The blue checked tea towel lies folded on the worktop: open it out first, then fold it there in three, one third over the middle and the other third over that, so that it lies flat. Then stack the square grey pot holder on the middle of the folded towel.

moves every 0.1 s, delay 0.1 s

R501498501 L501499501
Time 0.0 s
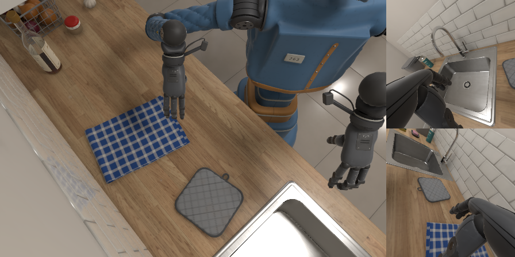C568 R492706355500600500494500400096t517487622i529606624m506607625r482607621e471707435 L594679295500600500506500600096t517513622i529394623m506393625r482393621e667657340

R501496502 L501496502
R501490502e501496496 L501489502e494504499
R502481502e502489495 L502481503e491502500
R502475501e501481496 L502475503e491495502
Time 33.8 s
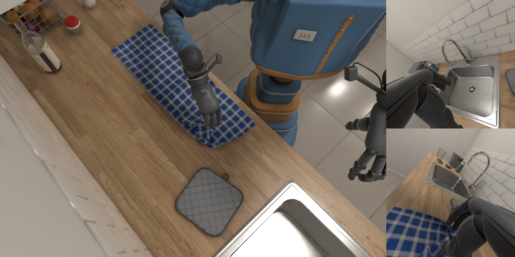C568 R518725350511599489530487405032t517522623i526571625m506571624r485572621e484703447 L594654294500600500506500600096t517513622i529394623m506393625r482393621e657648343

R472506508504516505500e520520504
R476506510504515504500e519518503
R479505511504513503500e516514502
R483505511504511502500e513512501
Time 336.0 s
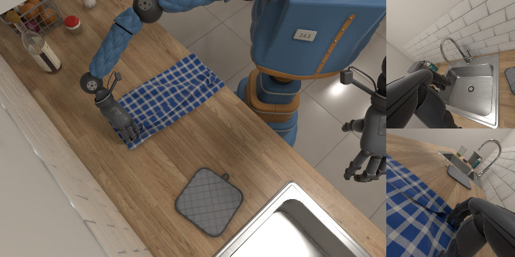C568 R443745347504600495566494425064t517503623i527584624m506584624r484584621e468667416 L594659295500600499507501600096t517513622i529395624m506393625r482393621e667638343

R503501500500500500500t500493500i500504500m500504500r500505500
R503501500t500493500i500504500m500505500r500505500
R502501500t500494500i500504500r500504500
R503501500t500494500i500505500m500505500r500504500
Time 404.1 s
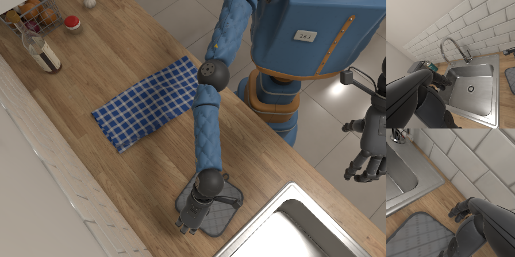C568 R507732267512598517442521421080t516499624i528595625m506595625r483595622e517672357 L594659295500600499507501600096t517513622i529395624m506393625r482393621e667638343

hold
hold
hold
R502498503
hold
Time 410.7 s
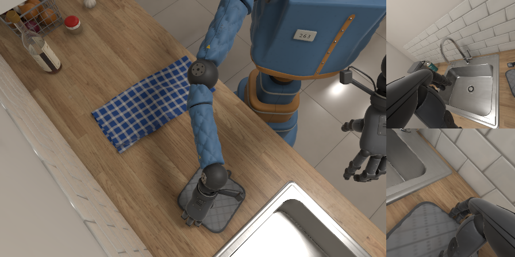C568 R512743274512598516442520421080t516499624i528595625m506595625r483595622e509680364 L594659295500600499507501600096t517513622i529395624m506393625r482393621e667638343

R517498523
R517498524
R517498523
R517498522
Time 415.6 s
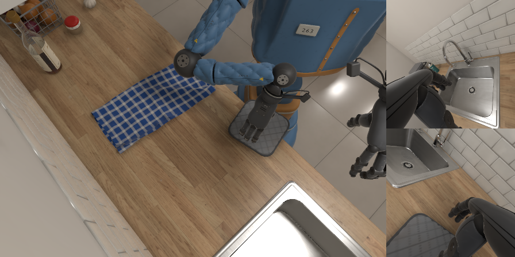C568 R559724339506599508442510420080t516499624i528595625m506595625r483595622e499691381 L594651296500600499507501600096t517513622i529395624m506393625r482393621e664637343

R501476500e504483502 L501477501e491489502
R501479501e502482502 L501479501e492489502
R501481501e502482502 L501480501e492491502
R501482501e501482503 L501482501e492493502
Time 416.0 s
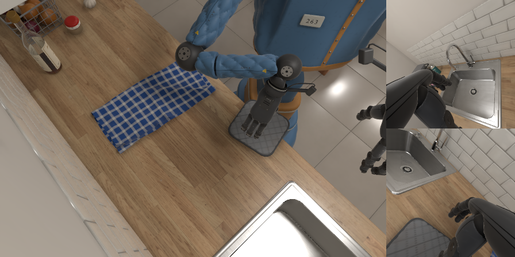C568 R559714338506599508442510419080t516499624i528595625m506595625r483595622e501684383 L594641295500600499507501600096t517513622i529395624m506393625r482393621e660633344

R501486501e501483504 L501487501e492497502
Le494503502
hold
hold
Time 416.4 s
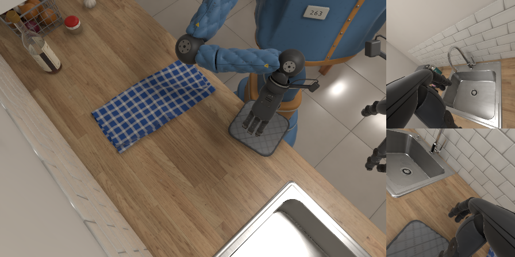C568 R559710339506599508442510420080t516499624i528595625m506595625r483595622e501678385 L594637295500600499507501600096t517513622i529395624m506393625r482393621e657631345

hold
R501497501500500500500
hold
hold
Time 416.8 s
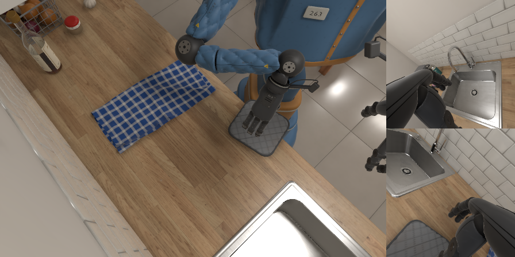C568 R559710338506599508441510420080t516499624i528595625m506595625r483595622e501678385 L594637295500600499507501600096t517513622i529395624m506393625r482393621e657632345

hold
R501504509496496501500
R502509518492491502500
R502513523490488503500
R502514525490487503500
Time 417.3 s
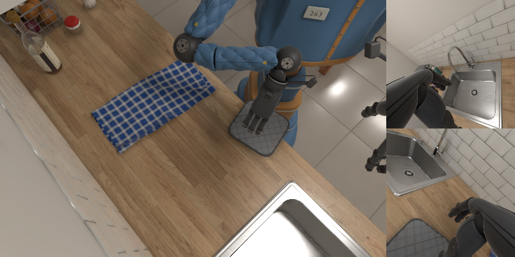C568 R559712342504600503447505415080t516499624i528595625m506595625r483595622e498679388 L594637295500600499507501600096t517513622i529395624m506393625r482393621e657632345

R502514526490487502500
R502514525489487503500
R503515525488489506500
R503514525488491508500
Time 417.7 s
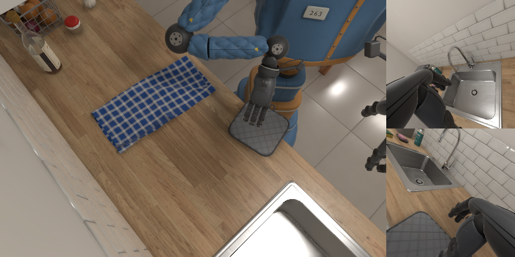C568 R560719352501599487465488407080t516499624i528595625m506595625r483595622e492680398 L594637295500600499507501600096t517513622i529395624m506393625r482393621e657632345

R503511520489492505500e496503512
R502508515491491501500
R501507513493491499500
R500508514494491499500
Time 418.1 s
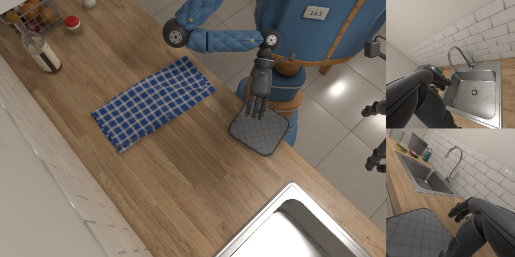C568 R560724360497596471479471407080t516499624i528595625m506595625r483595622e489681405 L594637295500600499507501600096t517513622i529395624m506393625r482393621e657632345

R500510518494488500500
R501513522494486501500
R502515524492486502500
R502515524490486502500
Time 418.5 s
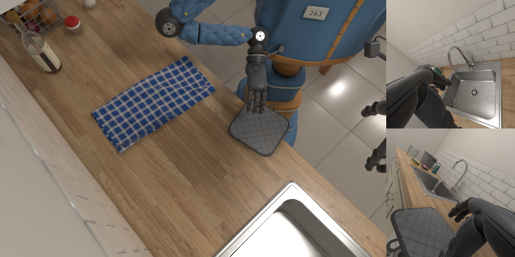C568 R560729367503593462495462407080t516499624i528595625m506595625r483595622e483678413 L594637295500600499507501600096t517513622i529395624m506393625r482393621e657632345

R502512521491488502500
R501508516493492502500e497498505
R501504509496496501500
hold
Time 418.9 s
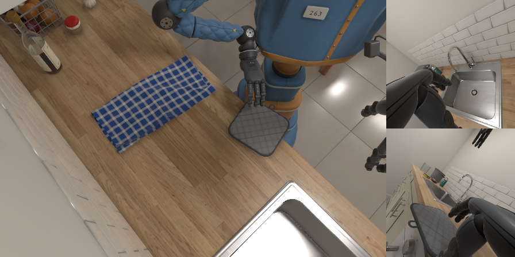C568 R561735375507587452512451414080t516499624i528595625m506595625r483595622e481677418 L594637295500600499507501600096t517513622i529395624m506393625r482393621e657632345

hold
hold
hold
hold
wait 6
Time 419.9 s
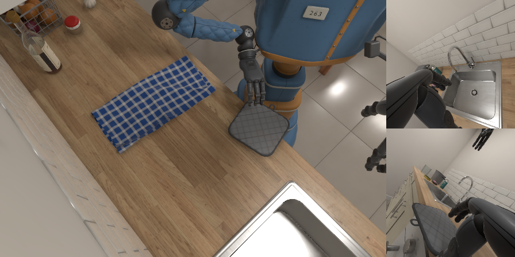C568 R561735376507587451513450414080t516499624i528595625m506595625r483595622e481677418 L594637295500600499507501600096t517513622i529395624m506393625r482393621e657632345

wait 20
R501508500497500499500i500499500m500499500
R501518499493500499500t500504500i500498500m500498500r500498499
R502525499490500499500t500500499i500499500r500499500
R502526499489500498500t500502500i500498500r500496500
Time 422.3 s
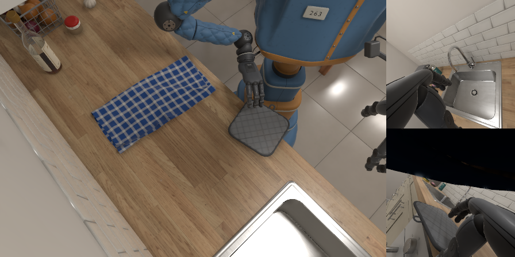C568 R561741375508583445513444418077t517501624i528594625m506594625r483593621e483679419 L594637295500600499507501600096t517513622i529395624m506393625r482393621e657632345

R502519497490500498500t501516501i499490501m500494500r500495500
R502510493492500499500t500504500i500497500m500495500
R502502492493500499500t500506499i499494499m500491500r501493500
R502498493494500499500t500505499i499493499m500488500r501488500
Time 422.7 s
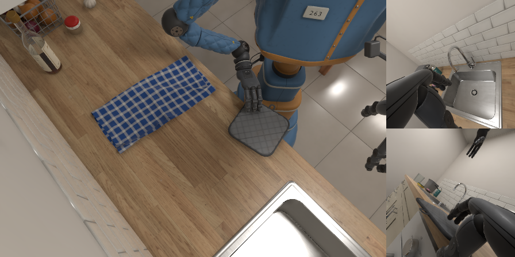C568 R561748372510574434511433427063t517508624i527588625m506589625r484588621e488686419 L594637295500600499507501600096t517513622i529395624m506393625r482393621e657632345

R502497496t500509500i499490500m500488500r501488500
R502498499499500500500t500510500i499488500m500489500r501489500
Rt500508500i500495500m500495500r500495500
Rt500502500i500495500m500497500r500497500
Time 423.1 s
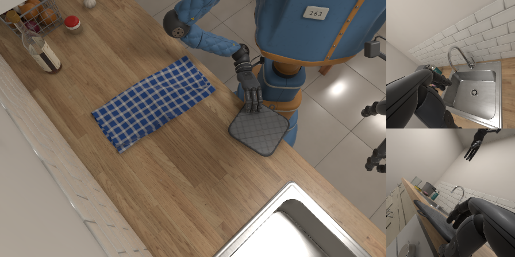C568 R562747370511571430511430430040t517518624i526575625m506574625r485574621e489687418 L594637295500600499507501600096t517513622i529395624m506393625r482393621e657632345

Rt500502500
Rt500506498i500494499m500497499
R500499501t500502500i500499500m500499500
R500499500
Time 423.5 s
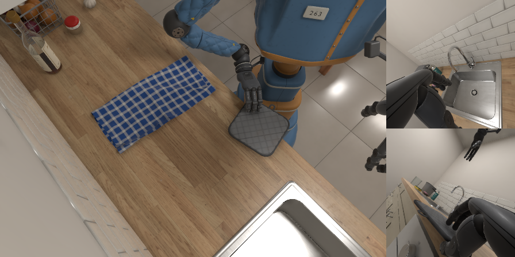C568 R562747370511571431511430430031t517523623i526571624m506572624r485573621e489687418 L594637295500600499507501600096t517513622i529395624m506393625r482393621e657632345

hold
hold
R501499501
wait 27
Rt500502500i500498500m500499500r500497500
Rt501510498i500494499m500497499
Rt500502500i500498500m500499500
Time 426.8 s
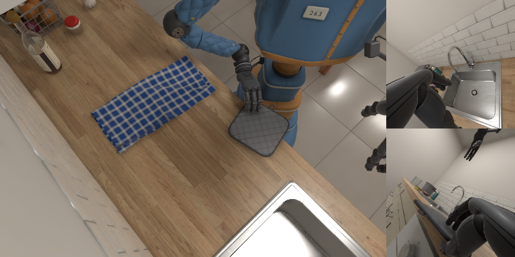C568 R562747370511571431511430430032t517523624i526571625m506571625r485571621e489687418 L594637295500600499507501600096t517513622i529395624m506393625r482393621e657632345

Rt500509498i500495499m500497499
Rt501514496i499492498m500495499r500497500
Rt502522493i499488496m500493498
Ri499488497m500494499r500495500
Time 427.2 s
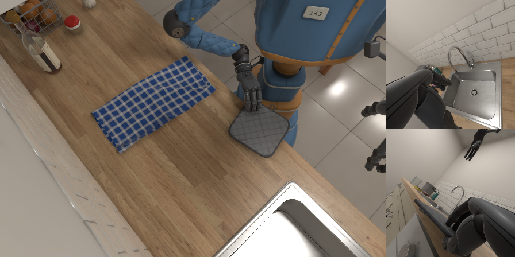C568 R562747370511571430511429430018t517532622i525566624m506568624r486568621e489687418 L594637295500600499507501600096t517513622i529395624m506393625r482393621e657632345

Rm500493498r500496500
Rt501514496r500497500
Rt501511497i499490497r500497499
Rt501509497i499492497m500494498r500497499
